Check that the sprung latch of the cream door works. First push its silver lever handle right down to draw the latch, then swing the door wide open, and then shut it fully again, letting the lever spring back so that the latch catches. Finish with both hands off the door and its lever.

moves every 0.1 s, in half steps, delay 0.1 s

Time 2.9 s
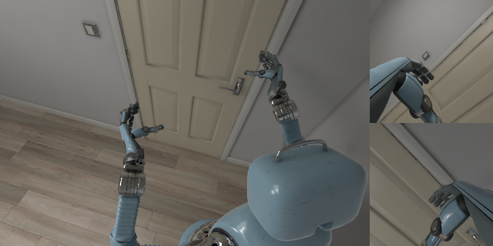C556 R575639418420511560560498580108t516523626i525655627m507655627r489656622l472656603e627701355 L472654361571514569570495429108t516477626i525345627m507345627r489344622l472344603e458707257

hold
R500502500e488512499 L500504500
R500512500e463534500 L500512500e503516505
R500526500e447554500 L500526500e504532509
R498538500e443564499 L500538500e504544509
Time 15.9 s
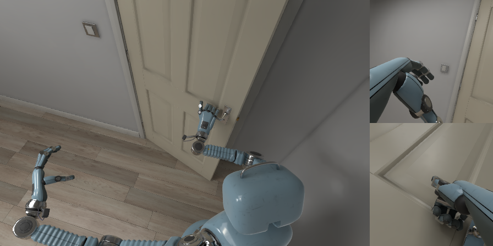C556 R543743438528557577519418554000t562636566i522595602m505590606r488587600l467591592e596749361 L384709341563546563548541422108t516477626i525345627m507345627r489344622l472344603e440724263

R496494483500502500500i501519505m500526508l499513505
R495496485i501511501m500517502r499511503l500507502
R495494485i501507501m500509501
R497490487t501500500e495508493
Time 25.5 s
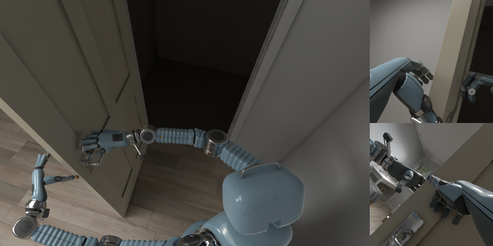C556 R411712357442581499421443478000t566634568i525624613m505629620r486621615l466606598e540702362 L384709341563546563548541422108t516477626i525345627m507345627r489344622l472344603e440724263

hold
hold
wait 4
R534496514498500502500 L511504498500502502500
R565494529497498503500e564514552 L523508497501506504500
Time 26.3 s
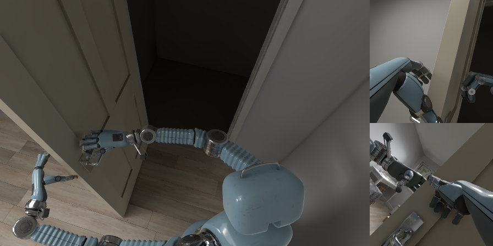C556 R411712357442581499421443478000t566634568i525624613m505629620r486621615l466606598e543701365 L384709341563546563548541422108t516477626i525345627m507345627r489344622l472344603e440724262

R582496537495496503500e576526552 L538502496501510506500
R586500536493496505500 L547496492500512508500
R588502535491498504500 L560492489500518508500
R595502534488500506500 L580488490501524513500
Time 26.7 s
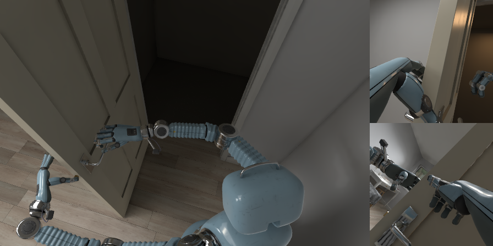C556 R430712366439579494423439480000t566634568i525624613m505629620r486621615l466606598e561707375 L393710339565549557539543419108t516477626i523342626m507345627r489344622l472344603e442729259

R601504535487500505500 L596484493503530515500i503504502
R603508536487500505500 L603484497504534517500
R603510534487504505500 L606484502506536518500i503503502
R603510532484506507500 L603486505507534516500i502502501
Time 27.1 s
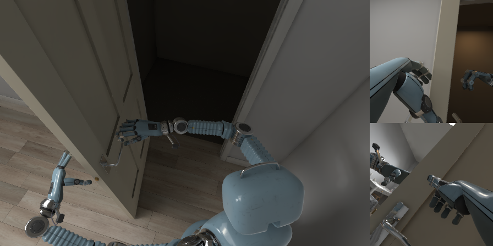C556 R449713372436576489425435486000t566634568i525624613m505629620r486621615l466606598e583715380 L412707337570556545517548414108t516477626i525345628m507345627r489344622l472344603e445735259

R604508528482506508500 L602486511507534514500
R605508526480508508500e599550481 L600486519507534514500i500499499
R603506524480510508500 L599486525507532514500i499498499
R604506522480512508500 L600484529507530514500
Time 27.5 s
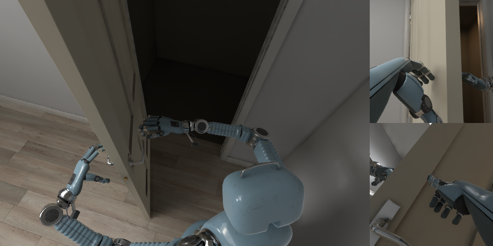C556 R472715378430570483429429500000t566634568i525624613m505629620r486621615l466606598e605724377 L434705340572562530490552415108t516477626i526346628m507345627r489344622l472344603e448738264

R605506518481516510500 L599484533509530512500
R605504516481518510500 L598484537509528512500
R605504516481518510500 L595486540509526512500
R605504516483520511500 L595486542510524510500
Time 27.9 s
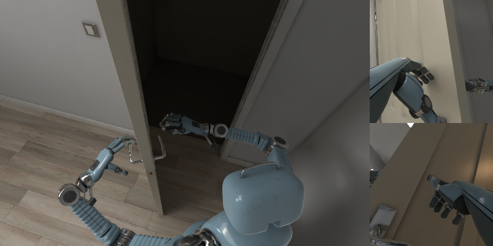C556 R494715382423562483436426519000t566634568i525624613m505629620r486621615l466606598e627730367 L456702347571568518467555424108t516477626i525345628m507345627r489344622l472344603e450739274

R605504516485524511500 L593484544512524509500
R605502516485526511500 L593484544512522509500
R605502516487528511500 L592484546510518509500
R605504516491530510500 L592486548510518509500
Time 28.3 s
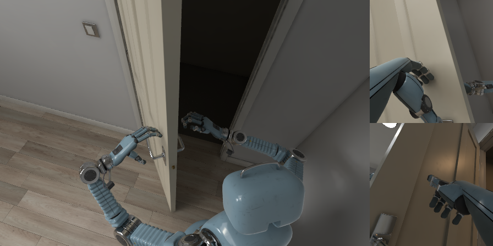C556 R517716386416554492448424539000t566634568i525624613m505629620r486621615l466606598e646736349 L477699357568572512450558436108t516477626i525345628m507345627r489344622l472344603e454739287

R605504516494534509500 L592486548512516509500
R603504517494534509500 L590486547512514509500
R601504517496534509500 L590486547513514507500
R599504516498534508500 L587486549513512507500
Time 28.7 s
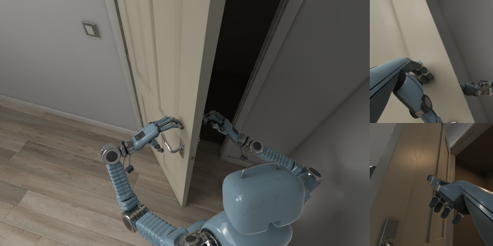C556 R540716391413548511464423553000t566634568i525624613m505629620r486621615l466606598e656741327 L497696367564576510438559448108t516477626i525345628m507345627r489344622l472344603e461737300

R595506514499534504500 L586488553513508507500
R593506513499534504500e515508409 L586490555513506507500
R588508512499532504500e505512415 L583490558513506507500
R584508509502530502500e494516419 L578490561513504507500
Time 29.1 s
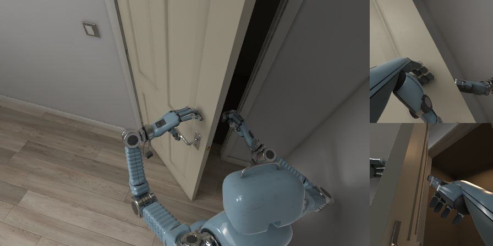C556 R560717395417545532482423561000t566634568i525624613m505629620r486621615l466606598e660743307 L516694379561579512431559458108t516477626i525345627m506345627r489345623l472344603e469733312

R579510506502526502500 L572492560513500505500r500498499
R569510502500524502500 L567492556513498505500
R562512498500520500500 L559494555511498505500r500499500
R554514496500518498500 L552494553509496504500e515472526
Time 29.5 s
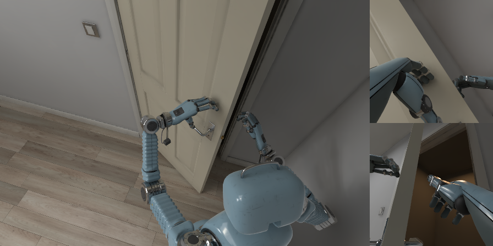C556 R577719396424544548495422563000t566634568i525624613m505629620r486621615l466606598e656747291 L532692393557580518428560465108t516477626i525345627m506345627r489343622l472344603e477728322

R545514494500516498500 L546494550509494504500r500501500e508474518
R535512492500512498500 L539494546509492504500e509474516
R527514492500510498500 L534496541507492504500e507476514
R518516494501510496500 L528496537507494504500e508480512
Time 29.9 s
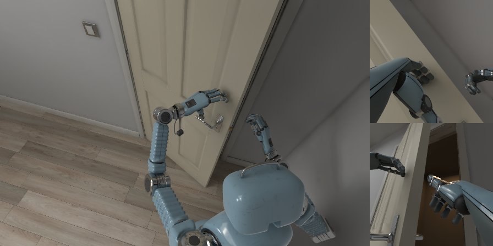C556 R587722395430545556500422563000t566634568i525624613m505629620r486621615l466606598e650750281 L542691404553581525427559466108t516477626i525345627m506345627r489344622l472344603e479721326

R505514495501508496500 L523496532506494501500e504482511
R493512494503508495500 L520496527504494501500e498482508
R480512497504510493500 L515496522504494501500e501484506
R469512501504510491500 L511498515504496501500
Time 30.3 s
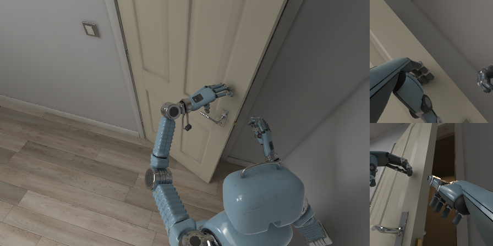C556 R587726394436546562502421561000t566634568i525624613m505629620r486621615l466606598e648751279 L547690411551581530427559465108t516477626i525345627m506345627r489344622l472344603e480717328

R457510507505510489500e524492540 L508498510
R446510510507510487500e527494560 L505498507502498500500e496492501
R438508512507512485500e514504575 L497500497500498500500
R431506515506516483500 L487502485498502500500
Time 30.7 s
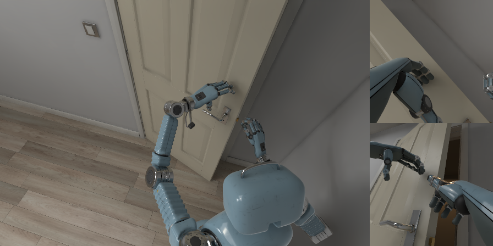C556 R578728397446548569500418557000t566634568i525624613m505629620r486621615l466606598e651751291 L549690413550581532427559465108t516477626i525345627m506345627r489344622l472344603e480716328

R424506519504518482500 L478502472497506497500
R423504523504518482500 L469504464495506497500
R422502525504520484500 L457504453493506494500
R424500528504522484500 L449506445491508494500
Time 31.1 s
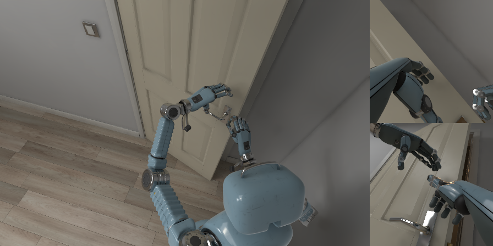C556 R562729402463551577498416554000t566634568i525624613m505629620r486621615l466606598e638761308 L544691406552580528427559466108t516477626i525345627m506345627r489344622l472344603e475719324

R428496529504524484500 L442506440489508493500
R433494532501528486500e389534557 L439506437487506493500
R441492532498530489500 L437506436489504495500
R450490532496532491500 L434506438489504495500
